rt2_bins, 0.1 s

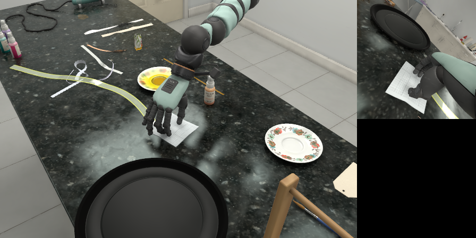R 534 251 16, 1 1 -100, 96 29 1, 40, tips 15 20 125, 23 75 126, 5 75 126, -16 106 122, -40 102 103. Base. Camera 908 834 624, -43 -63 -65, -83 56 -1

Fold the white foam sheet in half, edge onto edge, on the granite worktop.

0 128 128 128 128 128 128 214 129 130 128 128 127 128 128 127 129 128 128 128 128 128 128 128 128 128
